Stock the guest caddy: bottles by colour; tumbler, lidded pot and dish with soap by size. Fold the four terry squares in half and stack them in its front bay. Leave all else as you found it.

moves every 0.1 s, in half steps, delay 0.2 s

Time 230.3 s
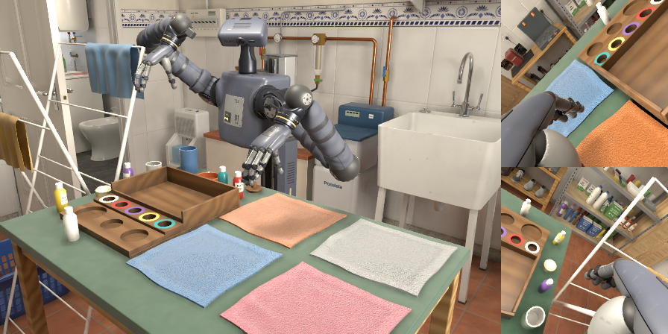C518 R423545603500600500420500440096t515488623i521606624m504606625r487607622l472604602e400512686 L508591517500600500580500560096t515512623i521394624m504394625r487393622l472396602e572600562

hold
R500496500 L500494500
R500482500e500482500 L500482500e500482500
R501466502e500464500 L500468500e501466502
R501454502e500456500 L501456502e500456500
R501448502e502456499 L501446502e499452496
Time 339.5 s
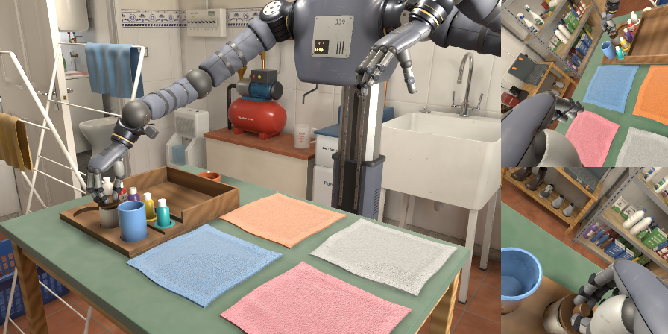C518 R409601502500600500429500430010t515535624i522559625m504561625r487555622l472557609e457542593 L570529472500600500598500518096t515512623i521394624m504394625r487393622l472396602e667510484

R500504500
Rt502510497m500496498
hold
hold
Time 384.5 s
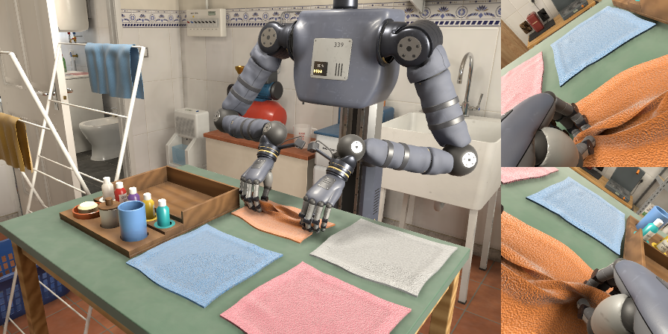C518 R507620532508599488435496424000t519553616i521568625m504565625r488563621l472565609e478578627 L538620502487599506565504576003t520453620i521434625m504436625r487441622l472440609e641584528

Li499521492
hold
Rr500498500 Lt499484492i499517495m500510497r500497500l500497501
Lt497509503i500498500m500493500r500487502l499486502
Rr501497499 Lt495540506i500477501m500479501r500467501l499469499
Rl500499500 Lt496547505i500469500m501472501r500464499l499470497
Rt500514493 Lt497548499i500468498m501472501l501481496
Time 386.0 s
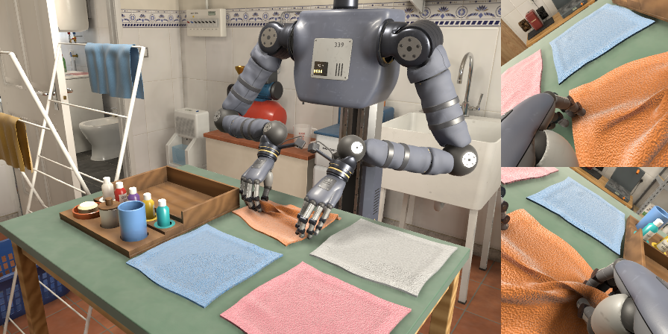C518 R508620532508599488435496424000t519554617i521568625m504565625r488560620l472564609e478578627 L539621503488599507565503576096t514522619i521401625m505393623r487403622l473403606e641584528

Lt502461500m500512501
Lt502472498i500507500m500507500
L495510495t501480496i500504498m500507499r500506500l500505502
Lt501489497i500501499m500507500r500511500l500510502
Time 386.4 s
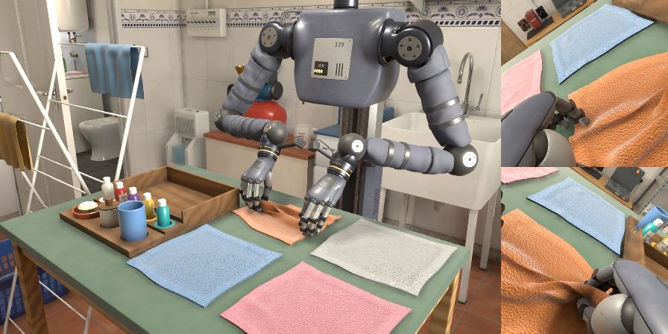C518 R508620532508599488435496424000t518554617i520568625m504565625r488559620l472564609e478578627 L540620504488599508565502576061t515490626i520420627m504407626r487406622l473405607e641584528

Li500503498m500510499r500514500l500513502
Lt500493499m500509500r500513500l500512501
Lt500495499i501501500m500507500
Lt500496499r500505500l500504500
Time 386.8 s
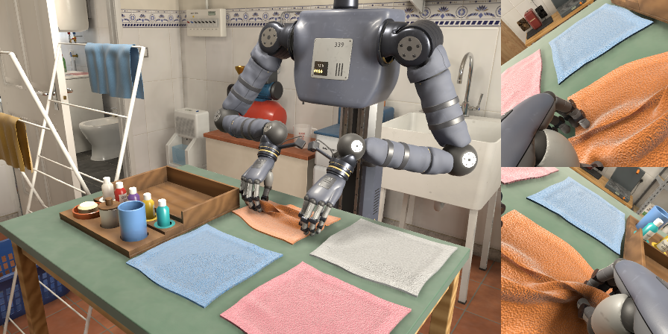C518 R508620532508599488435496424000t518554617i520568625m504565625r488559620l472564609e478578627 L539620503488599508565502576051t515484625i520424625m504412625r487416622l473415609e641584528

Lt500497500i500499501l500502500
Rl500499500 L498506499t500497500l500502500
Lt500497500i500499500r500501500
Lm500502500r500501500
Lt500498500l500501500
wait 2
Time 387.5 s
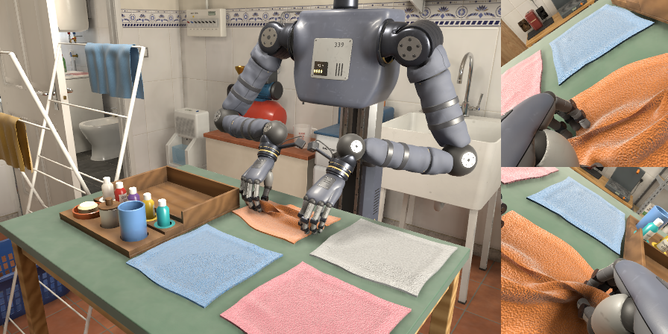C518 R508620532508599488435497424000t518554617i520568625m503565625r488559620l472563609e478578627 L539620503488599507565502576050t515486624i521424625m504418625r487426622l472424609e640584528

hold
hold
Lt500498500
L498506501
hold
Li500499500
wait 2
R501504502t500508497i500487497m501492498r499503501l500504501 L500504500t500501501i500497501m500500501r500498501l500497500
R501502502t497481508i501506503m500511502r499519504l499515501 L501504498t500510501i500488502m500491501r500487502l500487499
Rt497453510i501524503m500530502r499537503l499534496 L501504498t500521500i500477500m500481500r500478502l500477495
Rt497442506i501532500m500538500r500540500l500533494 Lt500524499i500477499m500478500r501480500l500477494
Rt499452499i500531496m501538498r500535497l500519495 Lt500525497m500481499r500482498
Rt500459492i500520494m501528495r501521496l501508496 Lt499520495m500488499r500489498
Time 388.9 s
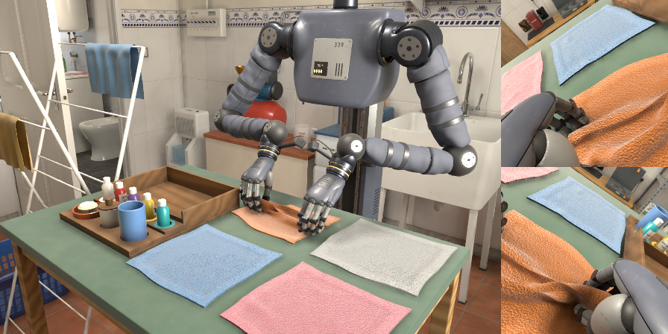C518 R508620533509599489435497424021t516537624i521575628m504571626r487574623l471579610e478578627 L539620503488599507565503576063t516489626i521411627m504411626r487414624l472412608e641584527

Rt499468491i500507498m501517496r500505499l501504498 Lt499516494m500492498l500498499
Rt499477491i500502499r500498500 Li500499500
Rm500499500 Lm500497499
Rt500508503m499495501r500497501 Lt500499500
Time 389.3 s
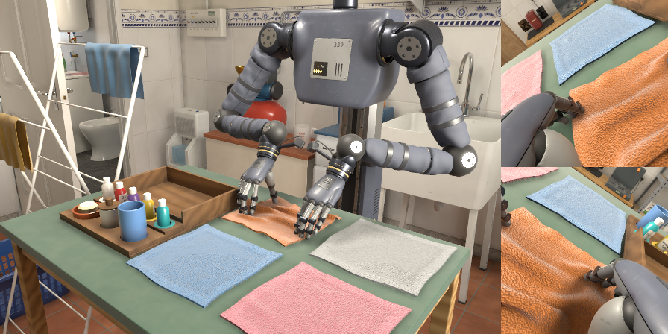C518 R508620532509599489435498424096t516484622i521604625m505612623r488610621l472601604e478578627 L539620503488599507565502576096t515514622i521397625m504393625r487396622l472397603e641584528

Rt500514506m499492502 Lt500494503m500501500
Rt500514506m499493502 Lt501493503
Rm500494502 Lt500493503m500502500
Rt500505502m500495502 Lt500494502m500502501
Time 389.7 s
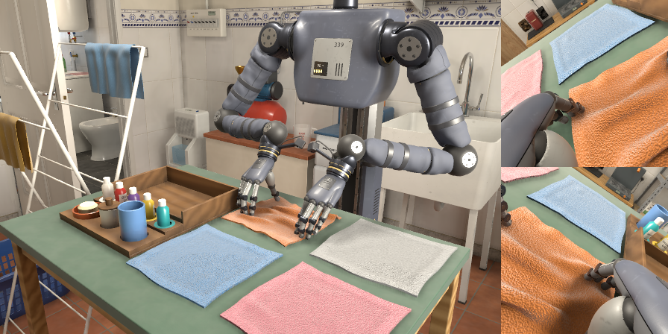C518 R508620532509599489435497424096t515482620i521604624m504610623r488605622l472603603e478578627 L539620503488599507565503576096t515517621i521396625m504392624r487396622l472396603e641584528

Lt500494502m499503501
Rt500504501m500496501 Lm499503501
Rt500504501 Lt500493502i500504501m500505501r500506500l500505503
Lt500490503i500506502m500506501r500507500l500506503
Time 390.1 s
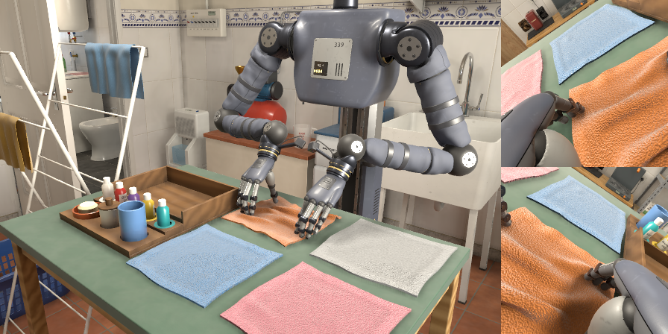C518 R508620532509599489435497424096t515488623i521604624m504606625r488605622l472603603e478578627 L539620503488599507565503576096t515513623i521396625m504393625r487396622l472396603e641584528

Rt500504501m500496500 Lt500486504i500508502m500507501
Lt500489503i500505501r500503500
Lt500494501i500501500m500503500
Lt500498501l500501501
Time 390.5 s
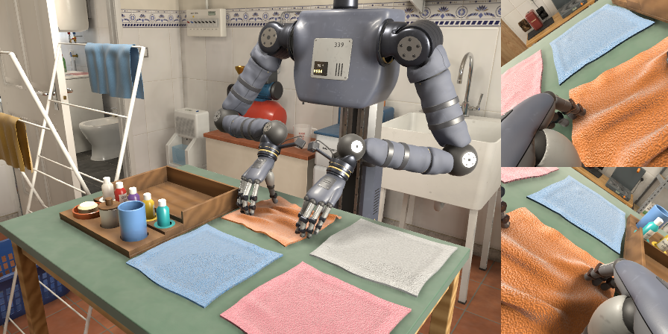C518 R508620532509599489435497424096t515489623i521604624m504605625r488605622l472603603e478578627 L539620503488599507565502576094t515508624i521401626m504397625r487402622l472402606e641584528

Lt500499500i500498499r500501500
Lt500499500r500502500
Lt500499500
Rt500501500 Ll500501500
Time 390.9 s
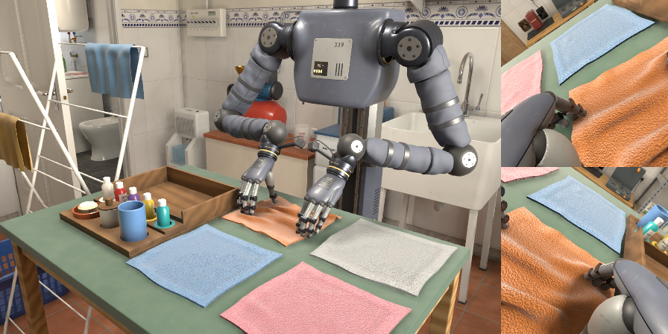C518 R508620532509599489435497424096t515490623i521604624m504604625r488605622l472603603e478578627 L539620503488599507565502576091t515506625i521403626m504398625r487403622l472403606e641584528

Rt500500499 Lm500502500r500501500
Rt500498499 Lt500499500l500501500
Rt500497499m501499501
Rt499496499
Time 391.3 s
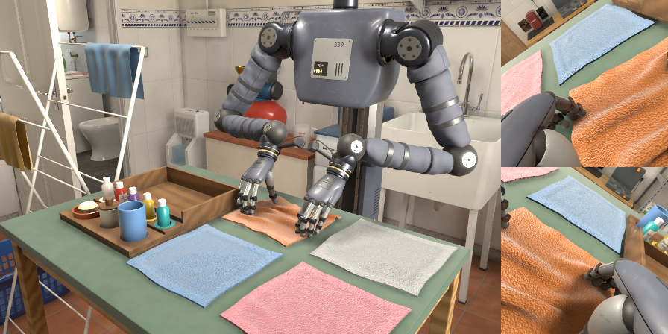C518 R508620532509599489435497424096t515490623i521604624m504603625r488605622l472603603e478578627 L539620503488599507565503576092t515507624i521402626m504399625r488405622l472405606e641584528

Lr500501500
hold
Rt500501501
R499500498503500497500t500503502 L500502500501500498500
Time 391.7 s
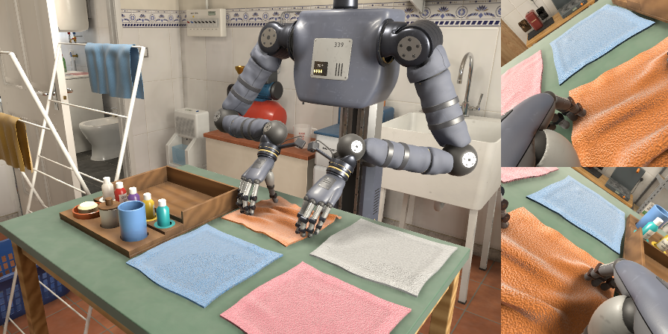C518 R508620532509599489435497424096t515487622i521604624m504603626r488605622l472603603e478578627 L539620503488599507565503576092t515507624i521402626m504399625r488406622l472405607e641584528

R499498498505500495500m499500500 L500500500505500497500
R499498498507500494500 L500498500507500494500
R499498496508500492500 L498496499508500492500
R497498495508500492500 L495498497509500494500l500500501
R494498493507500494500 L494498493507500496500t500504499i500494499m500497500r500489500l500494498
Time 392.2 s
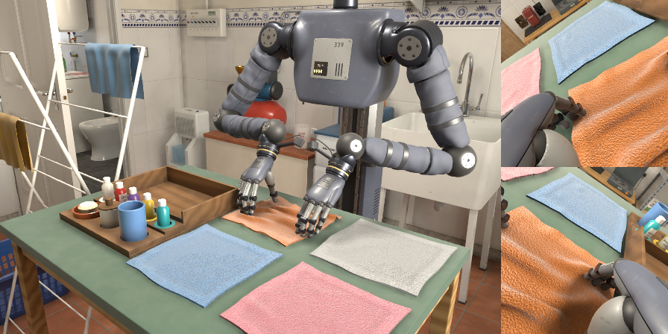C518 R508620532511599492435501424096t515489623i521604624m504604626r488605622l472603603e478578626 L539620503490599510565499576091t515507624i521402626m504399625r488406622l472405607e639585526

R491500490m500501499 L494500491m501495500
R488502487 L489502488l500493497
R485502483m501505499 L488502485m500494500
R483502484m501506500 L488502485m500494500
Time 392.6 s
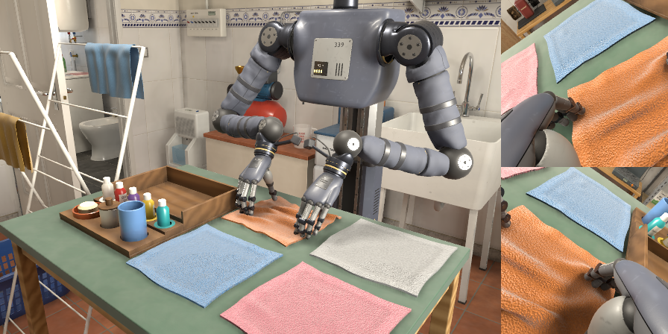C518 R507619531515599496435507424096t515489623i521604624m504601625r488605622l472603603e477577623 L538619502494599514565493576096t515509624i521396625m504399625r488398622l472401605e636585524

R486502485m500506500 L488502485m500493500
R488502485e491494488 L488502487
R489502488m500506500 L491502488m499494499
R491502490r499501499 L491504490m499494499
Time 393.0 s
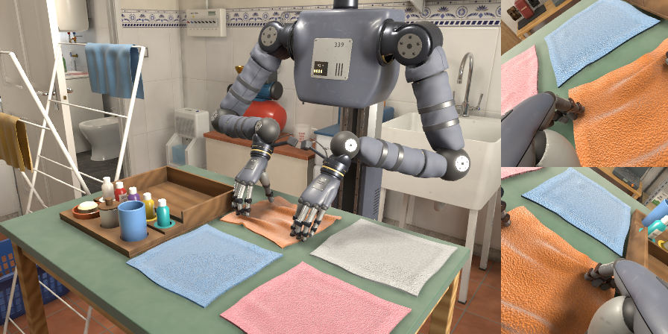C518 R505619528515599496435507424096t515489623i521604624m504602625r488604622l472603603e476577621 L536619499494599514565493576096t515510623i521396625m505397626r488395622l472398604e633586522

hold
L497502497
Rm500505499
hold
